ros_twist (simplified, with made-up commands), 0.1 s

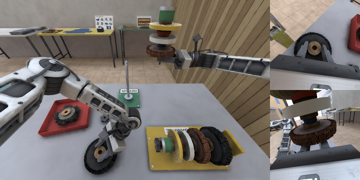R 549 -114 334, 18 98 1, 98 -18 0, 30. L 245 148 55, -34 66 -67, 89 45 0, 46. Base. Head 0 42. Camera 124 0 510, 75 0 -67, 0 -100 0

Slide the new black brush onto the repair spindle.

right_twist: {linear: {x: 0.000, y: 0.000, z: 0.000}, angular: {x: 0.00, y: 0.00, z: 0.00}}
right_gripper: {position: 0.000}
left_twist: {linear: {x: 0.007, y: 0.000, z: 0.102}, angular: {x: 0.00, y: 0.00, z: 0.00}}
left_gripper: {position: 0.040}
cmd_vel: {linear: {x: 0.000, y: 0.000}, angular: {z: 0.00}}
head: {pan: 0.00, tilt: 0.00}
